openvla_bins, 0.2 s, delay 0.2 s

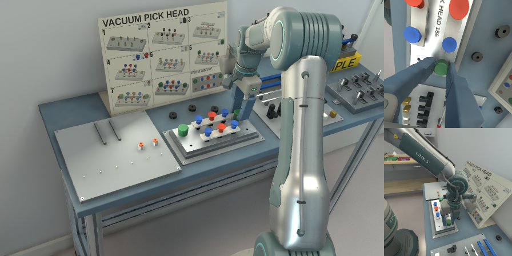R 140 -57 1249, -10 74 67, -41 -64 65, 28. Camera 824, 11 -73 -67

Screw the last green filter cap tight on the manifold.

128 128 128 127 138 137 52
